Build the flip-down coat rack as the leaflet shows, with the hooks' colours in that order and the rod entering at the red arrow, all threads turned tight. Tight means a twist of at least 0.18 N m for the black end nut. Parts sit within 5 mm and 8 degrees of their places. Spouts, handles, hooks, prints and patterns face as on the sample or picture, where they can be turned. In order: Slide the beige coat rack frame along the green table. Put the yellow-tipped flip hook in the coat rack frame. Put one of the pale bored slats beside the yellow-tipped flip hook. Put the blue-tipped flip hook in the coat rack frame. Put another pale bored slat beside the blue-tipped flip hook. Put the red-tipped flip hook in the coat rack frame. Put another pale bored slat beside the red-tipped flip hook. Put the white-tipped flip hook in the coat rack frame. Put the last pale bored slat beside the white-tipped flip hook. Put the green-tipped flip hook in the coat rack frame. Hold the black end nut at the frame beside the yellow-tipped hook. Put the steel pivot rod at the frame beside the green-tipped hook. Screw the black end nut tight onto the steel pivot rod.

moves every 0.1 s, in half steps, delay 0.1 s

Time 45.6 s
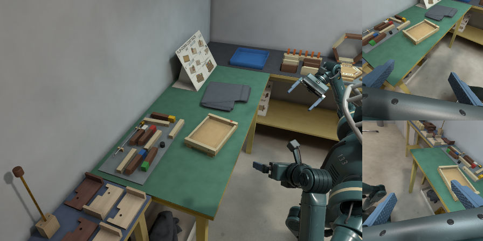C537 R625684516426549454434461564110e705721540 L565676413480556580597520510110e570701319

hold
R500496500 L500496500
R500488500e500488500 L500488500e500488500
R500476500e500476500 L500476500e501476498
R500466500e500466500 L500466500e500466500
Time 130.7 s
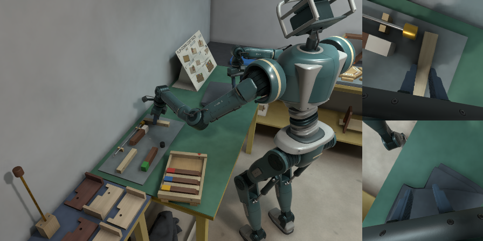C537 R574717605507598484407501463040e645675619 L454745567475597509533500594025e509691499

hold
L500492500
L500480500
L501460498
L502440496e492488494
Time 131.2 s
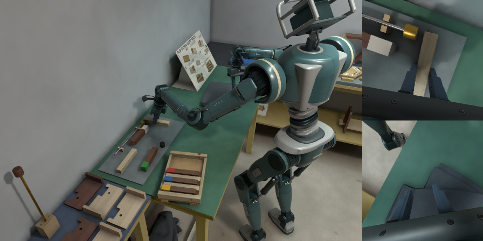C537 R574717605507598484407501463040e645675619 L454743567475597509533500594024e509691499

L510432478500498500500e491488476
L521440448e492488441
L531462422500496500500
L535484408
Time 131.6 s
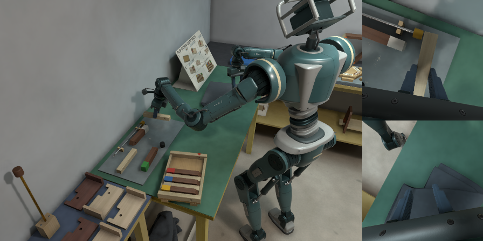C537 R574717605507598484407501464040e645675619 L457730562475596509532500595024e507688492

L537498405499496497500
L539502406499496497500e522478398
L541502406498496499500e533482403
L541504405498496499500e544490408
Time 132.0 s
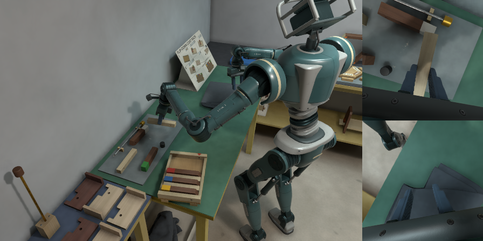C537 R574717605507598484407501464040e645675619 L465728541475597508529499596024e510684469

L538504403500494500500
L539504401
L539504401498496499500
L538504398498494499500
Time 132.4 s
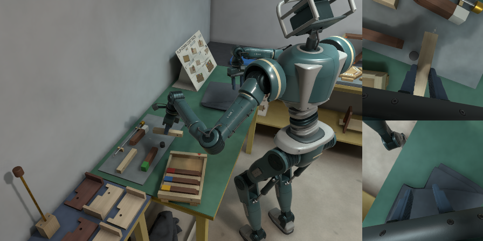C537 R574717605507598484407501464040e645675619 L473728520475597508526499597024e522684451

L538504398498494499500
L538504398498494499500
L537504400
L537504400500496500500e602508465
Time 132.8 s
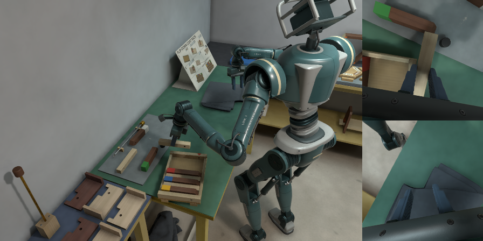C537 R574717605507598484407501464040e645674619 L482729499475597506522500598024e542687438

L535504408500494500500e599518481
L531502422e587526498
L523502440e566522506
L516502459498498499500
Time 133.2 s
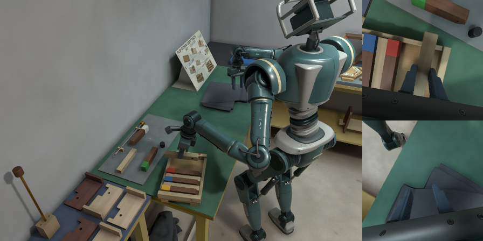C537 R574717605507598484407501464040e645675619 L490729479475597505519499598024e563690434

L509500476
hold
hold
hold
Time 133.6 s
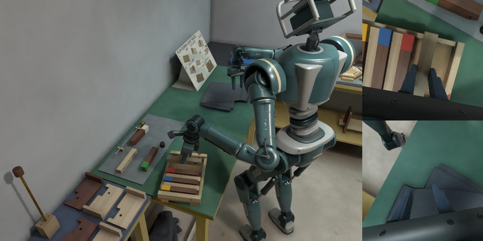C537 R574717605507598484407501464040e645674619 L492729473475597504518500598024e569691434

hold
hold
L502502501
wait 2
L500500500
hold
L501502498
L507510494500500496500
